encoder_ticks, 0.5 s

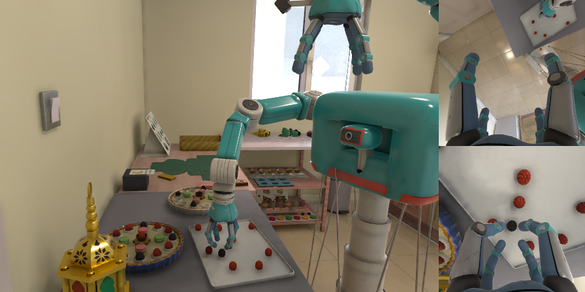R joints 88 20 -105 57 107 -62 -44, 548 -91 811, 0 0 -100, -7 100 0, 35, tips 0 -24 123, 24 0 123, 0 24 123, -25 0 123. L joints 124 43 -87 44 -63 115 -59, 523 220 1296, 0 0 -100, 0 -100 0, 126, tips 0 73 123, 73 0 123, 0 -73 123, -73 0 123. Torso joints 445. Base. Camera 952 605 1272, -47 -85 -21, -88 48 2
3051,2278,851,2695,3267,1348,1544,35,0,-24,123,24,0,123,0,24,123,-25,0,123,3459,2537,1056,2552,1334,3355,1376,126,0,73,123,73,0,123,0,-73,123,-73,0,123,445,0,0,2048

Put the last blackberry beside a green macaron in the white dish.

3024,2250,829,2651,3274,1374,1526,20,0,-16,123,17,0,123,0,16,124,-18,0,123,3459,2538,1056,2553,1334,3355,1377,126,0,73,123,73,0,123,0,-73,123,-73,0,123,445,0,0,2048
